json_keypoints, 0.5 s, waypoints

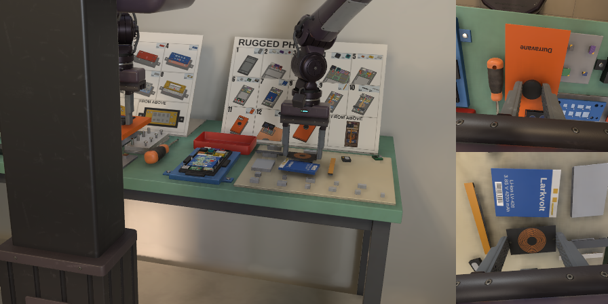R 508 -266 882, 0 0 -100, 1 100 0, 70. L 412 158 953, 0 0 -100, 0 100 0, 28. Base. Camera -723 -377 1283, 92 22 -31, 24 -97 2
{"right": {"points": [508.7, -265.6, 1002.5, 508.1, -310.6, 882.5, 508.9, -220.9, 882.4]}, "left": {"points": [411.1, 157.5, 1072.5, 411.5, 181.7, 952.5, 411.5, 133.6, 952.5]}, "base": [0.0, 0.0, 0.000]}

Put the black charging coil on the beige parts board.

{"right": {"points": [508.5, -265.3, 994.9, 508.1, -315.3, 875.0, 508.9, -215.6, 874.9]}, "left": {"points": [411.1, 157.8, 1072.7, 411.5, 167.9, 952.7, 411.5, 147.7, 952.7]}, "base": [-0.1, 0.0, 0.000]}
